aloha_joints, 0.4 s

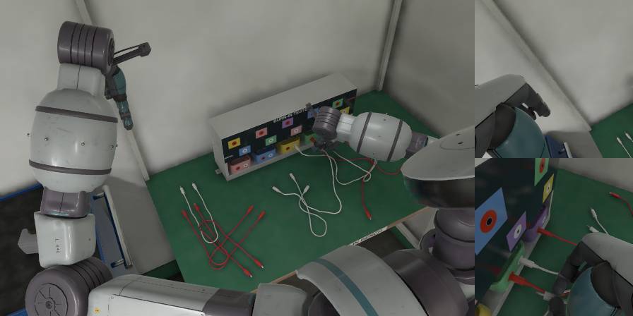R joints 53 38 -53 91 29 -95 135, 745 -275 63, 29 28 -92, 1 -96 -29, 0, tips 24 46 132, 27 71 135, 9 56 78. L joints 86 54 -35 101 64 -104 30, 687 376 605, 0 0 -100, -100 0 0, 84, tips 22 14 152, 22 -126 154, 8 -55 93. Torso joints 554. Base. Camera -124 405 1190, 64 -25 -73, -43 -90 -8
[1.499, 0.939, -0.606, 1.762, 1.124, -1.811, 0.521, 0.70, 0.022, 0.014, 0.152, 0.022, -0.126, 0.154, 0.008, -0.055, 0.093, 0.922, 0.660, -0.918, 1.581, 0.514, -1.666, 2.355, 0.00, 0.024, 0.046, 0.132, 0.027, 0.071, 0.135, 0.009, 0.056, 0.078, 0.554, 0.000, 0.000, 0.000]

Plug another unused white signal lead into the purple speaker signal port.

[1.498, 0.939, -0.607, 1.761, 1.123, -1.811, 0.520, 0.70, 0.022, 0.014, 0.152, 0.022, -0.130, 0.153, 0.008, -0.054, 0.093, 0.881, 0.790, -0.833, 1.525, 0.635, -1.510, 2.247, 0.00, 0.026, 0.052, 0.130, 0.028, 0.064, 0.131, 0.009, 0.056, 0.078, 0.554, 0.000, 0.000, 0.000]
